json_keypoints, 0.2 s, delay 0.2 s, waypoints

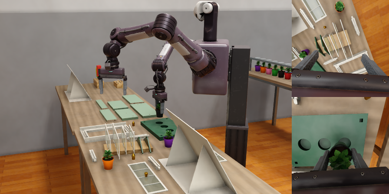R 355 -147 112, 0 0 -100, 63 -78 0, 54. L 504 299 332, 0 0 -100, 100 0 0, 110. Base. Camera -29 1832 732, 22 -94 -26, -97 -23 -1
{"right": {"points": [355.2, -146.3, 232.0, 332.0, -118.0, 112.0, 378.4, -175.3, 112.1]}, "left": {"points": [503.7, 299.4, 452.5, 568.5, 299.5, 332.4, 438.5, 298.9, 332.6]}, "base": [0.0, 0.0, 0.000]}

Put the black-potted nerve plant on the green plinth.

{"right": {"points": [358.6, -159.8, 208.8, 337.5, -130.8, 88.8, 379.4, -189.4, 88.9]}, "left": {"points": [503.1, 299.0, 452.4, 568.0, 298.2, 332.4, 438.0, 298.7, 332.5]}, "base": [-0.2, -0.2, 0.001]}
